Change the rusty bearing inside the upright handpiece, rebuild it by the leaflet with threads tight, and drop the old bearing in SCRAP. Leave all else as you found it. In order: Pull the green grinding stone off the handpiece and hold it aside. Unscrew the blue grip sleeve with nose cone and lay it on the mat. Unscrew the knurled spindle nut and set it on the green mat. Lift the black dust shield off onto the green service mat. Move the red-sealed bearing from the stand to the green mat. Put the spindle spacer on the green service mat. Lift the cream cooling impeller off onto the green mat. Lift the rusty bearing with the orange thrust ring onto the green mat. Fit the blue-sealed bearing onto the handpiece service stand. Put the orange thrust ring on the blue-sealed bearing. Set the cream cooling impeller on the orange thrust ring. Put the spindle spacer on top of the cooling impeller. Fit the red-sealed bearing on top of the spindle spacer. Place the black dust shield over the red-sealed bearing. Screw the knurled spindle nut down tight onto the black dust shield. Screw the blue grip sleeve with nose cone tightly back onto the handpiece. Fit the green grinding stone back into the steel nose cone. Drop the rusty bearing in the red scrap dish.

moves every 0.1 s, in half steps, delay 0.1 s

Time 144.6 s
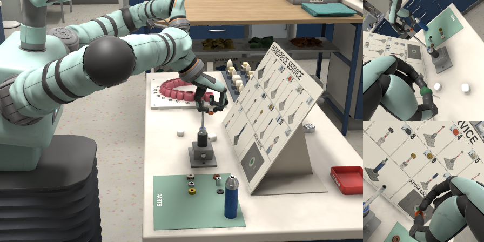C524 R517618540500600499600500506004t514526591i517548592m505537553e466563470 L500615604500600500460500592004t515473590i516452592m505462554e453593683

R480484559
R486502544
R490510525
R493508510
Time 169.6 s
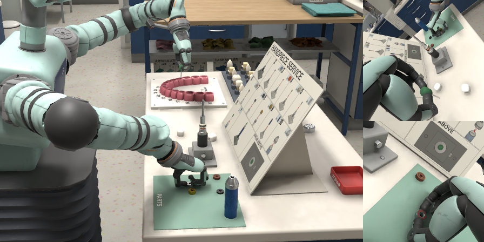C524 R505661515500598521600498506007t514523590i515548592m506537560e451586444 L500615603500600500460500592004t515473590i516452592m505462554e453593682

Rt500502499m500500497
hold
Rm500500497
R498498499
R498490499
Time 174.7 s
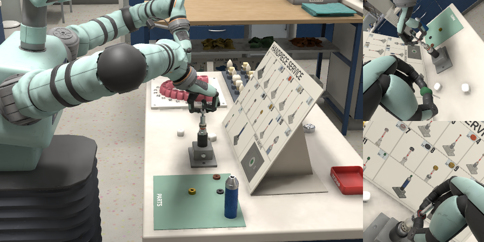C524 R514629552500598521600498506007t514522590i516547592m506536557e471570471 L500615604500600500460500592004t515473590i516452592m505462554e453593683

Rt500499500i500501500
Rt500498500i500501500
Rt500497500i500502500
Rt500497500i500503500
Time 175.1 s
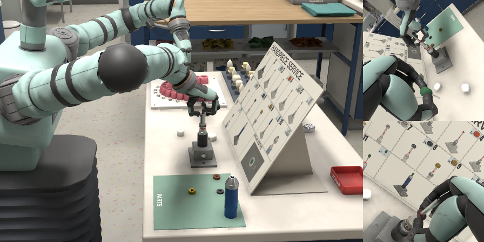C524 R514630552501598521600498506009t514521591i515549593m506536557e471570471 L500615604500600500460500592004t515473590i516452592m505462554e453593683

Rt499494500i499507499m500500501
Rt500496500i499510499m500500503
Rt500499500m500500504
Rt500502500m500500504
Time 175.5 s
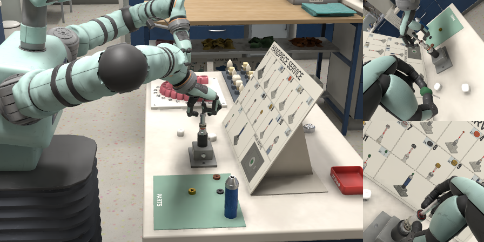C524 R514630552501598521600498506018t513516591i515556592m506536559e471570471 L500615604500600500460500592004t515473590i516452592m505462554e453593683

Rt500503500
hold
hold
R499488484
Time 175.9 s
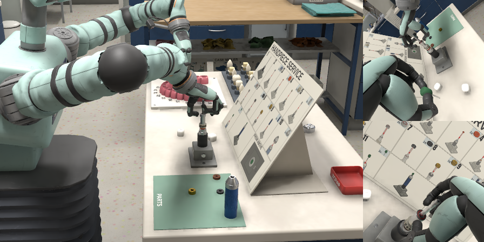C524 R514630552501598521600498506017t514519591i514560592m506536562e471570471 L500615604500600500460500592004t515473590i516452592m505462554e453593683

R500480468m500500501
R501486444
R504500422497500500500
R508520413493500500500
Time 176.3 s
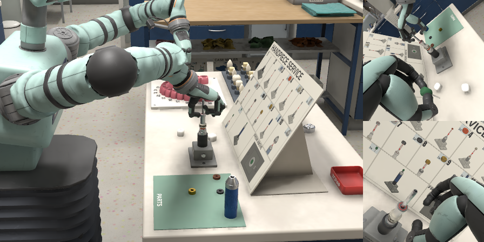C524 R515628540501598520600498506016t514519591i514560592m506536562e464571461 L500615604500600500460500592004t515473590i516452592m505462554e453593683

R512536415488500499500t500499500i499501500
R515548420486500500500
R517552424484500501500
R517554424484500501500
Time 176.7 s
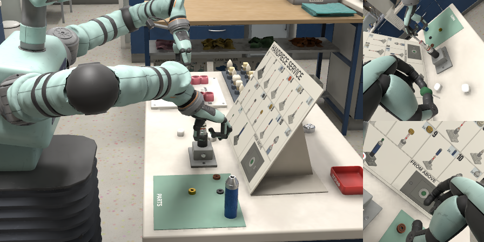C524 R519639522500599511600499506017t514518591i514560592m506536563e458575453 L500615604500600500460500592004t515473590i516452592m505462554e453593683

R516554426484500501500
R513556438486500500500
R509556453488500499500
R504550473493500500500
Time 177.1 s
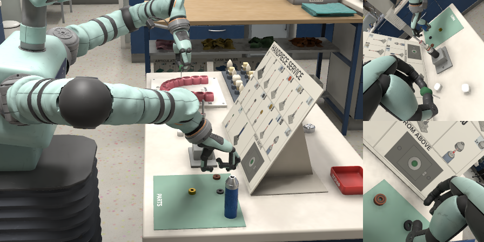C524 R522652508500600501600500507018t514518591i514561592m506536563e457580450 L500615603500600500460500592004t515473590i516452592m505462554e453593683

R500540490
R498522499
hold
hold
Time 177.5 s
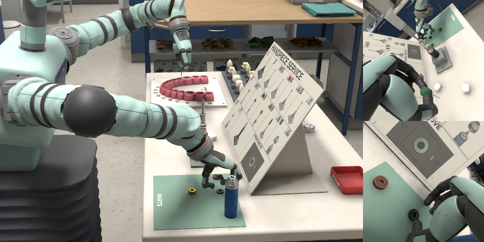C524 R523658506500600499600500507018t514518591i514561592m506536563e458583450 L500615603500600500460500592004t515473590i516452592m505462554e453593683

R497496500
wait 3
R499496502
hold
hold
R499504502
R499512502e510504507
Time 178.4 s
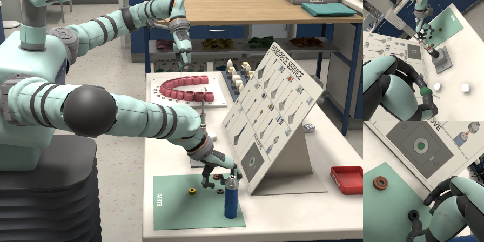C524 R523658507500600499600500506018t514518591i514561592m506536563e458583450 L500615603500600500460500592004t515473590i516452592m505462554e453593683

R499514502e510502507
R499510502
R497504500
hold
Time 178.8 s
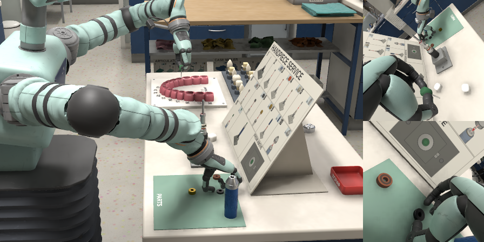C524 R523661507500600499600500506018t514518591i514561592m506536563e459584451 L500615604500600500460500592004t515473590i516452592m505462554e453593683

hold
Rt501503500i501497500
Rt501505500i501495500
Ri501495500
Ri500495500
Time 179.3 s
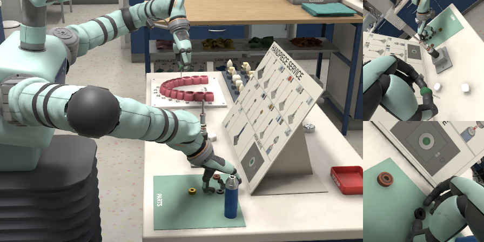C524 R523661507500600499600500506013t514521591i515557592m506536563e459584451 L500615604500600500460500592004t515473590i516452592m505462554e453593683

Rt500502500i500495500
Ri500495500
Rt500502500i501495500
Rt500503500i501495500
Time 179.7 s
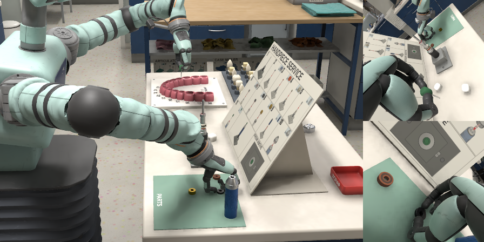C524 R523661507500600499600500506008t514524591i515552592m506536563e459584451 L500615603500600500460500592004t515473590i516452592m505462554e453593683

Rt500500499i500499499
Rt500502498i500497497m500500498
Rm500500497
Rt501504499i501496499
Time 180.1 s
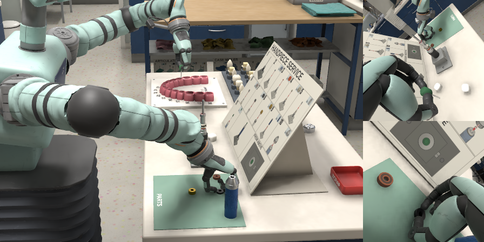C524 R523661507500600499600500506007t514524590i515551591m506536562e459584451 L500615604500600500460500592004t515473590i516452592m505462554e453593683

Rm500500497
Rm500500497
hold
Rt500505498i500495498m500500497
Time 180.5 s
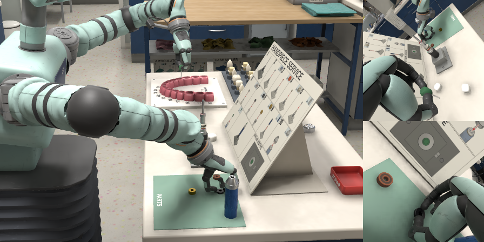C524 R523661507500600499600500506007t515524591i515551592m506536558e459584451 L500615603500600500460500592004t515473590i516452592m505462554e453593683

R497490500i500494497
R497480500i501494497
R499464502t500507497i501493497m500501499
R497448505t501508496i502492496m500501499
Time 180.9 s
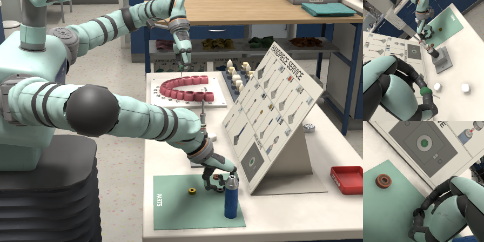C524 R523658507500600499600500506006t515524591i515550592m506536556e458582451 L500615603500600500460500592004t515473590i516452592m505462554e453593683

R493434520t501509496m500501499
R492424536
R487422552i501491496m500500498
R485424563
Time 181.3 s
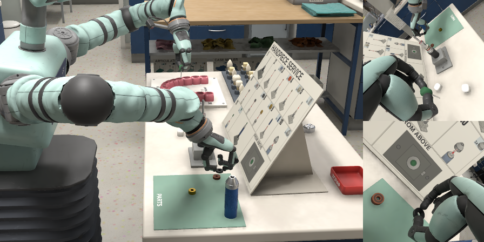C524 R522644512500600500600500506007t515525591i516550592m506538555e458575453 L500615603500600500460500592004t515473590i516452592m505462554e453593683

R485424566
R486424568
R484424567
R483426564e515458548
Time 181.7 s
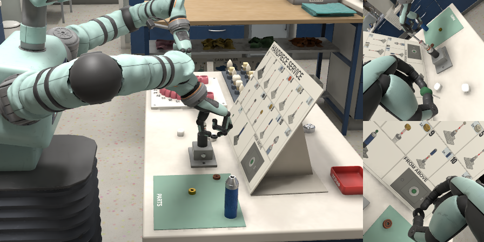C524 R519628527500600499600500506007t515525591i515550592m506537553e462567461 L500615604500600500460500592004t515473590i516452592m505462554e453593682

R483434569
R483446572
R483468572
R485488566
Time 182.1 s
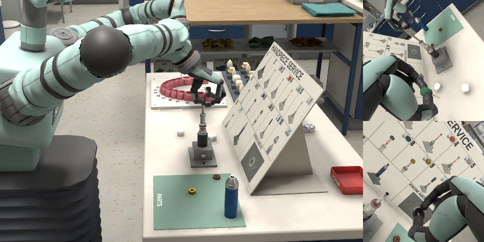C524 R515615542500600499600500506007t515525591i515550592m506537553e466560473 L500615604500600500460500592004t515473590i516452592m505462554e453593682

R489502546
R493510524
R494508508
hold
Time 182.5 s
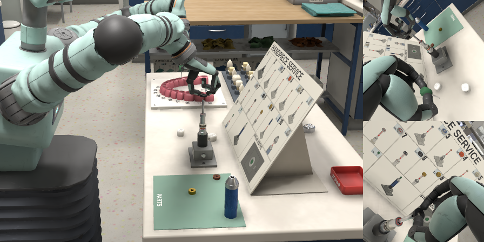C524 R514616552500600499600500506007t515525591i515550592m506537553e469559479 L500615604500600500460500592004t515473590i516452592m505462554e453594683

hold
hold
R498498499
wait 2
R500498497
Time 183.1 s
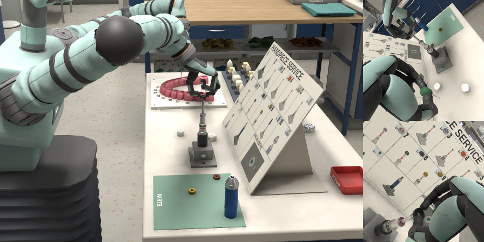C524 R514616552500600499600500506007t515525591i515550592m506537553e469559479 L500615604500600500460500592004t515473590i516452592m505462554e453594683

hold
hold
hold
R497500498511500495500
R495504497519500491500
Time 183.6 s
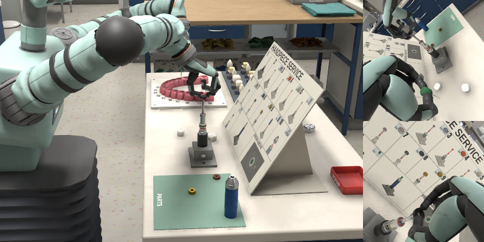C524 R514617551500600500600500506007t515525591i515550592m506537553e469560477 L500615604500600500460500592004t515473590i516452592m505462554e453594683

R496502495513500495500
hold
R497498500
hold
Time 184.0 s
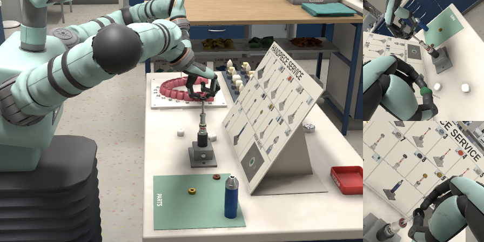C524 R514617551504600508600496506007t515525591i515550592m506537553e468562475 L500615603500600500460500592004t515473590i516452592m505462554e453594683

hold
hold
R498500499
R498504499
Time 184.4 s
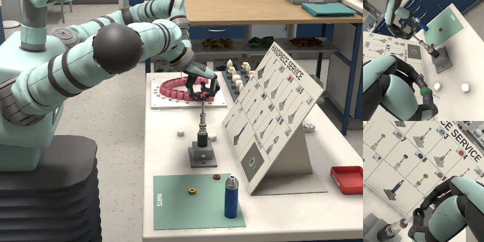C524 R514618551503600508600496506007t515525591i515550592m506537553e468562475 L500615604500600500460500592004t515473590i516452592m505462554e453594683

hold
Ri502490495
R498498499
hold
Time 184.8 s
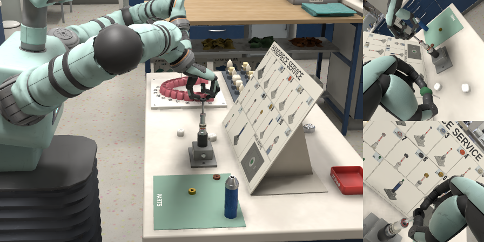C524 R514618551503600508600496506007t515525591i516550593m506537553e469562475 L500615604500600500460500592004t515473590i516452592m505462554e453594683

R498498499
R498506499
R498518499
R497530500
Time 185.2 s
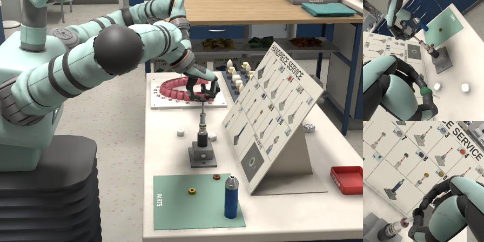C524 R514620551503600508600496506007t515525591i517550593m506537553e469563475 L500615604500600500460500592004t515473590i516452592m505462554e453594683

R497534500
R498528499
R498520499t501507497i500493496
Rt500502499i500497499
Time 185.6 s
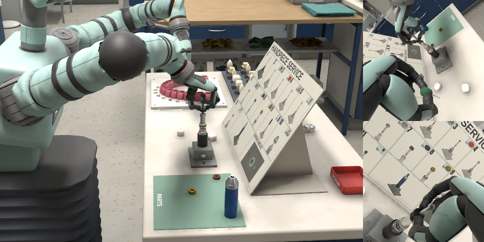C524 R514627551503600508600496506007t515525591i517550593m506537553e471566475 L500615604500600500460500592004t515473590i516452592m505462554e453594683

R497500500t500499500i500501500
Rt500498500
R498498499i500503500
Rt500496500i500506500m500500501
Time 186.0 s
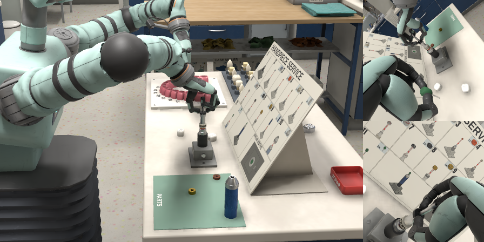C524 R514628552503600508600496506008t515523591i516551593m506537553e471566475 L500615604500600500460500592004t515473590i516452592m505462554e453594683

Rt499492500i498510499m500499505
Rt499495500m500498506
Rt499498499m500499506
Rm500500505
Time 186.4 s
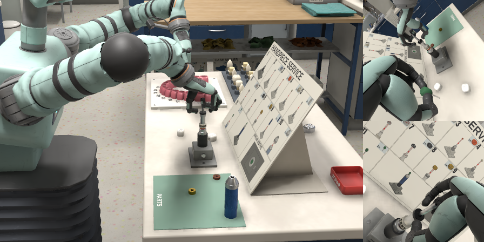C524 R514628551503600508600496506018t514517591i515560592m506536558e471566475 L500615604500600500460500592004t515473590i516452592m505462554e453594683

Ri499500500
hold
hold
R498488489
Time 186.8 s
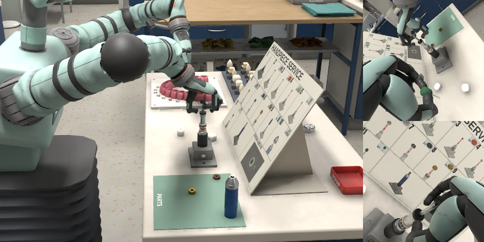C524 R514628551503600508600496506018t513518590i514560592m506536562e471566475 L500615604500600500460500592004t515473590i516452592m505462554e453594683

R499480474
R501484454m500500501
R501492440
R500496441
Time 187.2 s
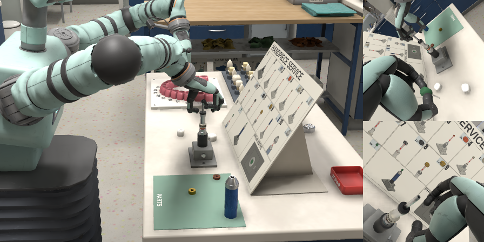C524 R514625543504600508600496506018t513518590i514560592m506536562e466567467 L500615604500600500460500592004t515473590i516452592m505462554e453594683

R501498454
R500498476
hold
hold
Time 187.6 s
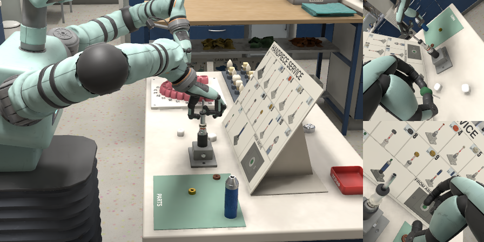C524 R515625536503600508600496506018t513518590i514560592m506536563e463568462 L500615603500600500460500592004t515473590i516452592m505462554e453594683

hold
hold
R496496499
hold
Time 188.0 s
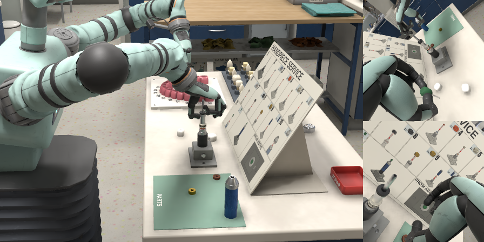C524 R515625536503600508600496506018t513518590i514560592m506536563e463568462 L500615604500600500460500592004t515473590i516452592m505462554e453594683

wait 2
Rt500500501i500501501
Rt501496507i500507508m499501510
Rt501486513i501518513m498511528
Rt501476512i504524511m499537540
Rt501475507i506520505m500549533
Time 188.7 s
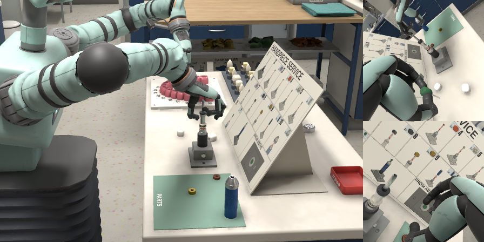C524 R515625536503600508600496506033t514510600i514573603m504539581e463568462 L500615604500600500460500592004t515473590i516452592m505462554e453594683

Rt498484501i505509501m501539517
Ri503504499m502524502
Rt498498499m501511499
hold
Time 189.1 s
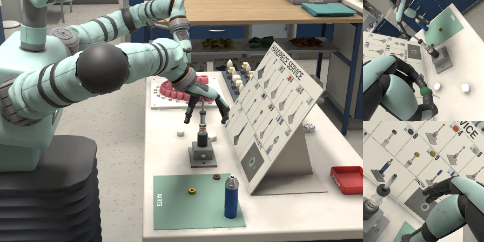C524 R515625537503600508600496506081t513490603i519588605m505585606e463568462 L500615604500600500460500592004t515473590i516452592m505462554e453594683

Rt500499500
R496500495t500508501i500494501m500496500
R493510483t500514501i500488501m500490500
R488518469497500500500t500516501i500486501m500488500
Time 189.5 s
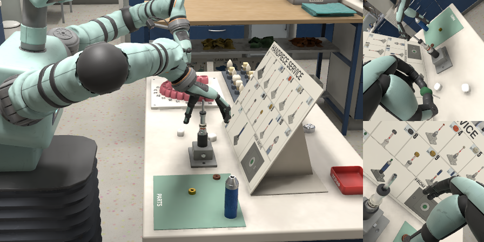C524 R514626536503600508600496506081t513493604i520586605m505587605e462568461 L500615604500600500460500592004t515473590i516452592m505462554e453594683

R485524462t500513500i501488500m500488500
R485528460497500500500t500513500i501488500m500488500
R486528458496502502500t500514500i500489500m500488500
R486526458496502502500t500513500i500488500m500488500
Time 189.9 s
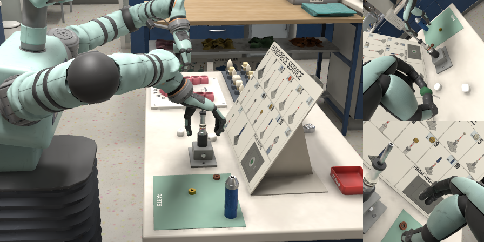C524 R512632527503600506600497506048t513510604i520570605m505572605e458571455 L500615604500600500460500592004t515473590i516452592m505462554e453594683

R485526460496500502500t500505500i500493500m500488500
R485526460496500502500t500503500i500495500m500495500
R485526460496500502500t500502500i500496500m500495500
R486526461m500499500
